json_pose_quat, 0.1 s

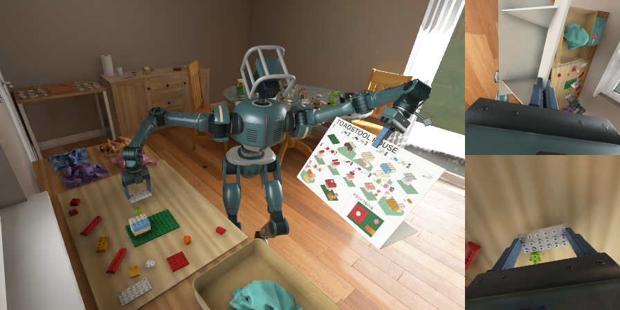R 246 -614 64, 0 0 -100, -51 86 0, 89. L 541 279 430, 13 -48 -87, 24 -83 50, 3. Base. Camera 1244 -352 828, -85 15 -50, 15 99 3
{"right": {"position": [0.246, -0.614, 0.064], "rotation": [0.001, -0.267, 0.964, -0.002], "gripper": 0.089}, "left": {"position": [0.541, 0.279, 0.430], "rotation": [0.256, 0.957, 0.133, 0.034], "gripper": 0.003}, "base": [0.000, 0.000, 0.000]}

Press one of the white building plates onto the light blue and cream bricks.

{"right": {"position": [0.278, -0.612, 0.086], "rotation": [0.002, -0.141, 0.990, 0.001], "gripper": 0.078}, "left": {"position": [0.541, 0.279, 0.431], "rotation": [0.258, 0.956, 0.132, 0.035], "gripper": 0.000}}
